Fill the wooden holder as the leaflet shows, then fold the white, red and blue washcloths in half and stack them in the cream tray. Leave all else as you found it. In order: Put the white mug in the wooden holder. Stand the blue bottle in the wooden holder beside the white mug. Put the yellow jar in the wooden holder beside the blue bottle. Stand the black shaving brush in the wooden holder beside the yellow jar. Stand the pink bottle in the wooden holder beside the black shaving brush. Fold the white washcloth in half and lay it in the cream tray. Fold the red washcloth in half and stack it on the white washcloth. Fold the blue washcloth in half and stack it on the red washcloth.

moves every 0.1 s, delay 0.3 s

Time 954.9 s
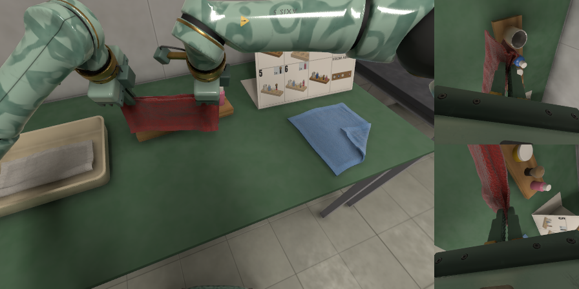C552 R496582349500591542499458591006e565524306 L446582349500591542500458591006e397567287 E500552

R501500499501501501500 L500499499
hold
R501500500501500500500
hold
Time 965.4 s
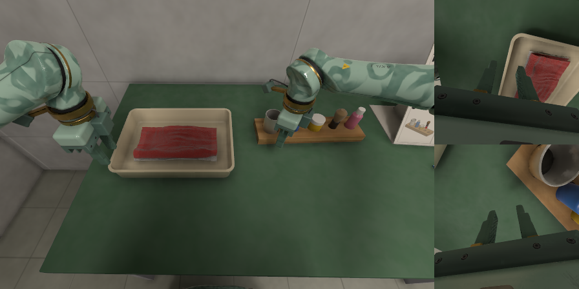C552 R548612340500600500553500585034e603543295 L436597317500600500500500600034e381562274 E500552

B501496498
B501488495
B502479490
B503470486
B505462482
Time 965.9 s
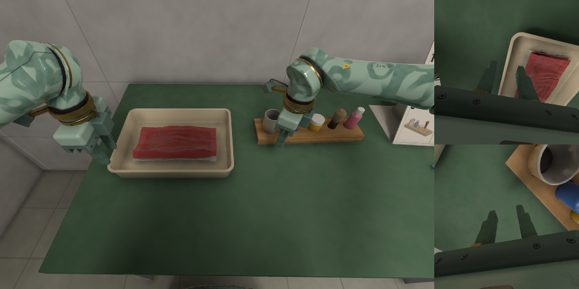C552 R549612340500600500553500585034e603543295 L436597317501600500500500600034e381562274 E500552

B505454479
B506447476
B506441473
B506437471
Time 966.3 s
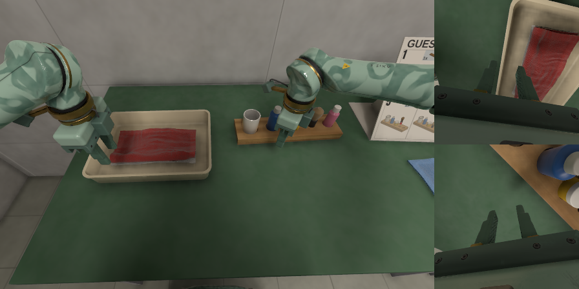C552 R549612340500600500553500585034e600543296 L436597317500600500500500600034e379562273 E500552

B506433469
B507430468
B507428467
B507428466
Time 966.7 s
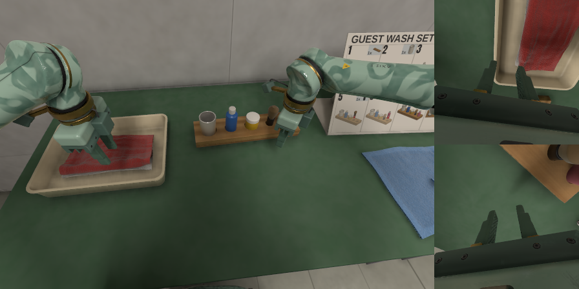C552 R548612340500600500553500585034e599543296 L436597317500600500500500600034e377562273 E500552

B507428466
B507430468
B507433469
B507437471
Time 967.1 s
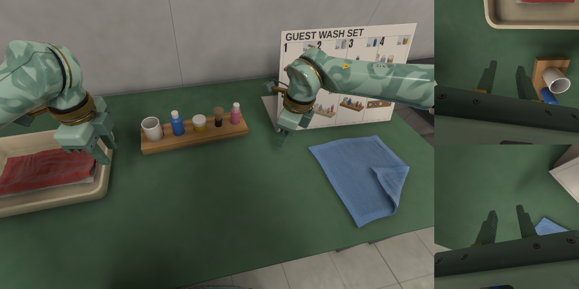C552 R548612340500600500553500585034e598543296 L436597317500600500500500600034e377562272 E500552

B506442473
B505448476
B505455479
B504463483
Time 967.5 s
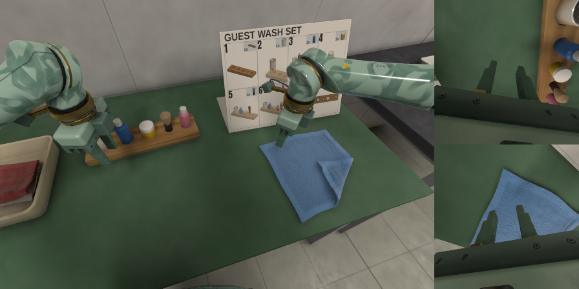C552 R548612340500600500553500585034e599543296 L436597317500600500500500600034e377562273 E500552

B503471487
B502479490
B502488494
hold
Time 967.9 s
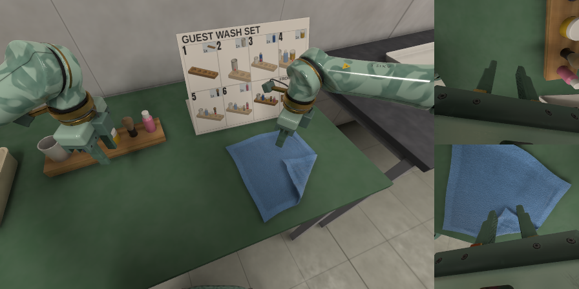C552 R548613340500600500553500585034e601543295 L436597317500600500500500600034e379562274 E500552

L498500500500500500500
hold
hold
hold
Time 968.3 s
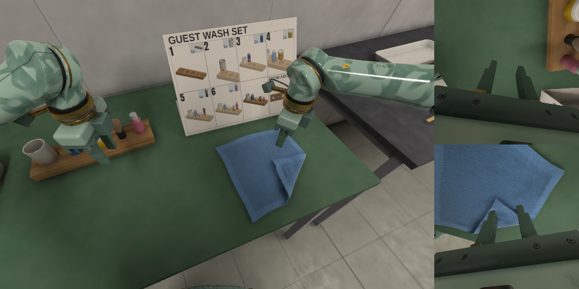C552 R548612340500600500553500585034e603543295 L436597317500600500500500600034e381562274 E500552

hold
hold
R497505499
R494511498
